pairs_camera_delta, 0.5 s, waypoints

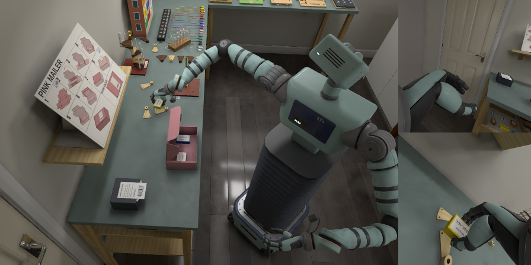R -224 -161 1555, -15 60 79, -95 -30 5, 36, tips 13 13 104, 18 61 105, 3 61 105. L 257 373 1038, -64 -16 75, 72 -46 52, 34, tips 13 -16 105, 17 -63 105, 3 -62 105. Base. Camera 2042, 2 -63 -78

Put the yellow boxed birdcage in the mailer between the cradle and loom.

R: position x=+1 y=+0 z=-1 rotation rx=+0.1 ry=+0.0 rz=+0.0 grip=-14 thumb thumb_x=+1 thumb_y=+13 thumb_z=-2 index index_x=+0 index_y=-8 index_z=-1 middle middle_x=+0 middle_y=-4 middle_z=-1 | L: position x=+1 y=+0 z=+0 grip=+1 thumb thumb_x=+0 thumb_y=+0 thumb_z=+0 index index_x=+0 index_y=+0 index_z=+0 middle middle_x=+0 middle_y=+0 middle_z=+0 | base forward=-45 left=+36 turn_left=+0.0
